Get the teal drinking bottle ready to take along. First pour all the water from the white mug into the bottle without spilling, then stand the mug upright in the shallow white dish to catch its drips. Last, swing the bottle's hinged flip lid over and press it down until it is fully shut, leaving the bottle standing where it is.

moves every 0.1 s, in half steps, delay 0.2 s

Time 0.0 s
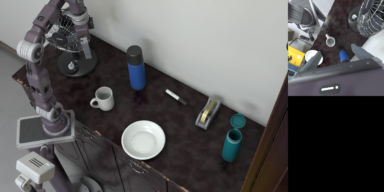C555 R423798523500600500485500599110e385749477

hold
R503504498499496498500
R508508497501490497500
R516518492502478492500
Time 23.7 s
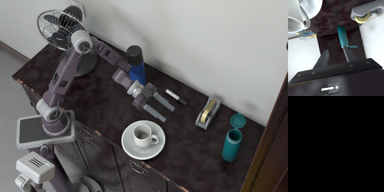C555 R509845464578533447556500583043e424769503

R630504492497470492500
R629510491497470492500
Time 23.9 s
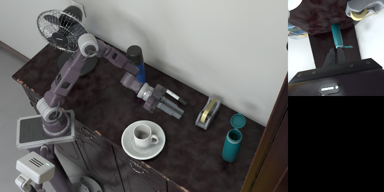C555 R522844463583530454548500587003e430773502

R626516490497472492500
R621522491497472492500
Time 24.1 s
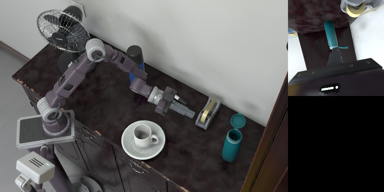C555 R534845462588528462540500592000e436777499

R613528492498474494500
R594534492498476494500
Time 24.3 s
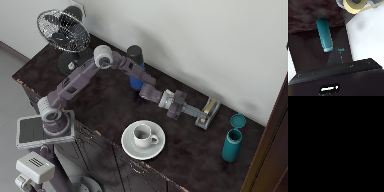C555 R547846461592525469532500595000e443783495

R566530494499482496500
R540522495499488496500
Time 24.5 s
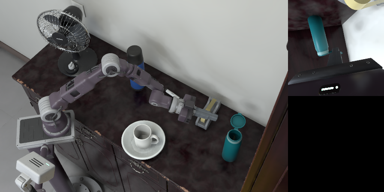C555 R555848461594523475526500597000e450790490

R519514497
hold
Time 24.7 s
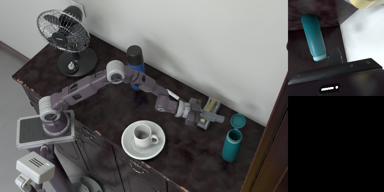C555 R563852460596521482519500598000e454796486

hold
hold
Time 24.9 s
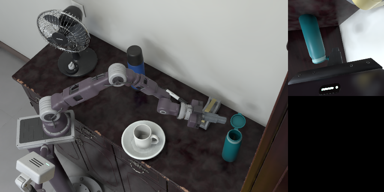C555 R565853460596521483517500599000e456798484

R509500499
R518500498
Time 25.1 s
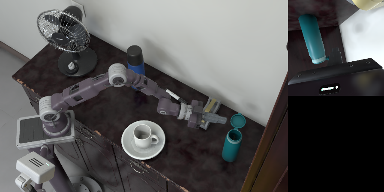C555 R565853460596521483517500599000e456798484

R534500494
R547498490
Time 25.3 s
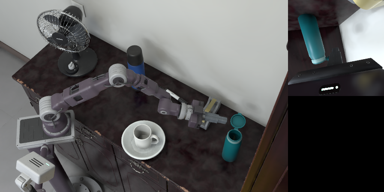C555 R566853460596521483517500599000e456799484

R551486490
R545472491
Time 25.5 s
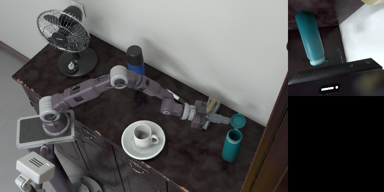C555 R570853459596521483517500599000e457801484

R528456495
R511442498
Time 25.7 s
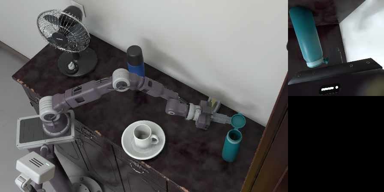C555 R575851458596521483517500599000e459805483

R500438493501500502500
R494440484501500504500
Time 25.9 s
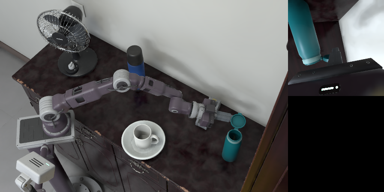C555 R577847458596521483517500599000e459807483

R491448472501500509500
R488456460503500515500
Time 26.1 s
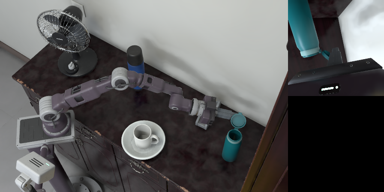C555 R577840457596522484517500599000e458803483

R486468451504500524500
R485478445506500530500
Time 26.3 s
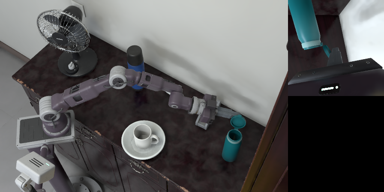C555 R576835454595525484517500599000e457800482

R483490442506500530500
R484498441503500527500
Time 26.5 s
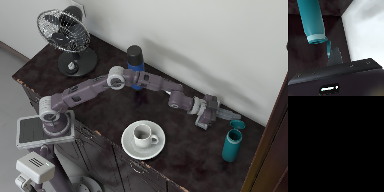C555 R575832449593534484517500599000e456797479

R485508445503500519500
R488516453501500512500
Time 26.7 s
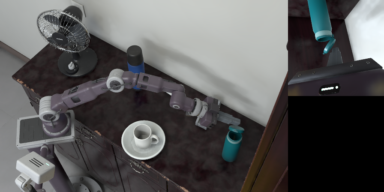C555 R573831443589543485517500599000e456796475

R490516468501500504500
R494514480
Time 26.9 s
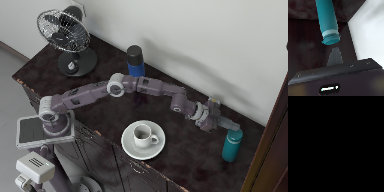C555 R571832438586549486517500599000e456797471

R497506492501502502500
hold
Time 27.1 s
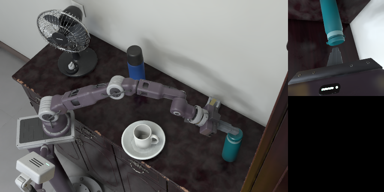C555 R571834435586550486516500599000e456797468

R500500500
hold
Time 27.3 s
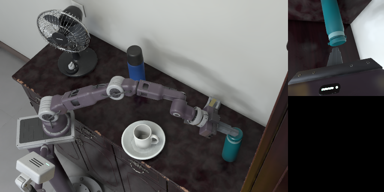C555 R570834434585550485517500599000e456797467

hold
R500502500
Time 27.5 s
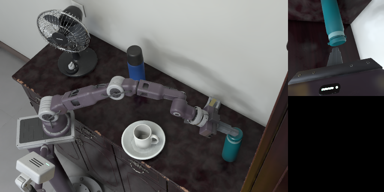C555 R570834434585550485517500599000e457797468

R500506500
R500510500
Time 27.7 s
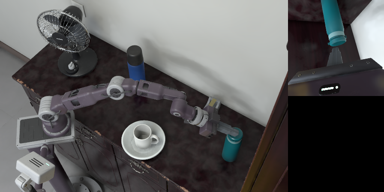C555 R570834434585550485517500598000e457797468

R500514500
R500514500
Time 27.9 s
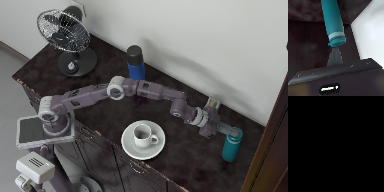C555 R570835434585550485517500598000e457797468

R500514500
R500514500
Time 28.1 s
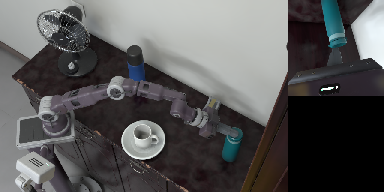C555 R570837434585550485517500598000e457797468

R500518500
R500518500
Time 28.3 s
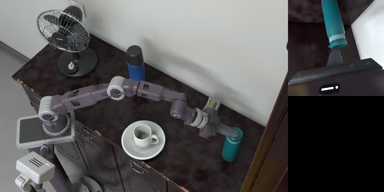C555 R570837434585550485517500599000e457798468

R498524501
R498526501
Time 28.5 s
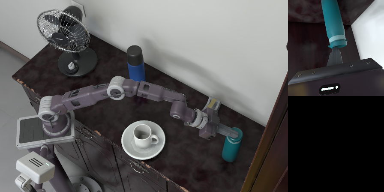C555 R571838434586549485517500598000e457798468

R498528501
hold
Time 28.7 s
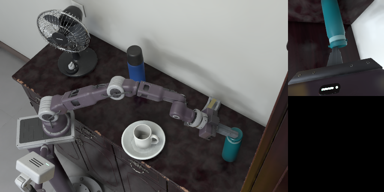C555 R571838434586548485517500598000e457797468

hold
R496516501
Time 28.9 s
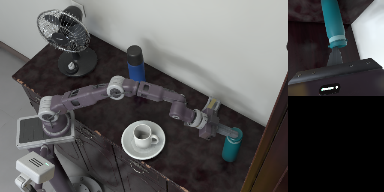C555 R571838434587548485517500598000e457797468

R494500502502500506540
R487474502502500506540
